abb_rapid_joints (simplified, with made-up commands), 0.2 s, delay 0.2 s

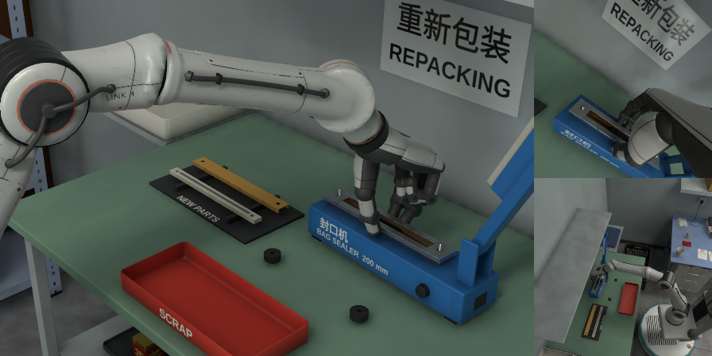R joints 26 26 82 1 41 -29, 728 -281 82, 1 -1 -100, 96 -26 1, 35, tips 21 39 176, 33 95 178, 8 95 178, -14 57 87, -30 57 78. Torso joints 337. Base. Camera -336 -787 791, 72 50 -48, 57 -82 0
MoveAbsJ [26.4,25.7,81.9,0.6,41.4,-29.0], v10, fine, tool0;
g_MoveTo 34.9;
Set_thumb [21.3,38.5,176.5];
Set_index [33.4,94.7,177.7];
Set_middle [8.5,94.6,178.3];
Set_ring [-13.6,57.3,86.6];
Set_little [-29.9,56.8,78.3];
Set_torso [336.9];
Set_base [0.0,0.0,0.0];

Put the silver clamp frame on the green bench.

MoveAbsJ [26.4,25.7,81.3,0.2,42.0,-28.9], v20, fine, tool0;
g_MoveTo 20.2;
Set_thumb [22.6,55.3,172.5];
Set_index [32.5,87.1,176.0];
Set_middle [8.2,85.9,175.3];
Set_ring [-14.7,58.9,80.9];
Set_little [-29.9,58.1,74.8];
